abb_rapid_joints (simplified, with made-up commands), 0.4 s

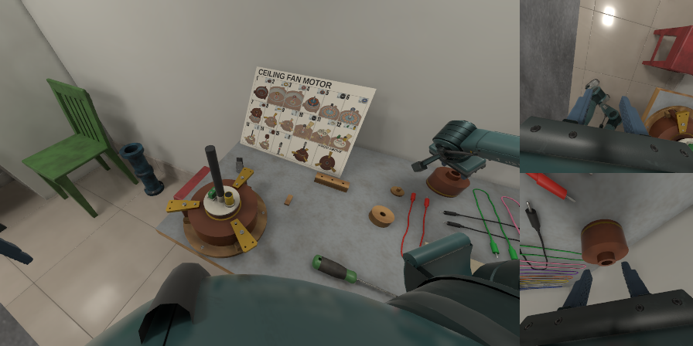R joints 103 95 -122 91 -139 74 -79, 320 -722 97, -1 -70 -71, 100 0 -1, 50. L joints 112 82 -106 129 -85 92 -88, 330 330 182, 0 0 -100, 71 -70 0, 46. Torso joints 403. Base. Head -18 46. Camera 106 -26 513, 66 -22 -72, -32 -95 0
T_ROB_R: MoveAbsJ [103.0,95.4,-122.4,91.4,-138.7,74.4,-78.5], v10, fine, tool0;
T_ROB_R: g_MoveTo 50.3;
T_ROB_L: MoveAbsJ [111.6,82.2,-106.0,129.0,-84.5,92.2,-88.2], v10, fine, tool0;
T_ROB_L: g_MoveTo 46.2;
Set_torso [403.3];
Set_base [0.0,0.0,0.0];
Set_head [-18.4,45.7];

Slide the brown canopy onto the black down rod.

T_ROB_R: MoveAbsJ [102.1,94.9,-123.2,90.5,-138.8,72.8,-77.6], v20, fine, tool0;
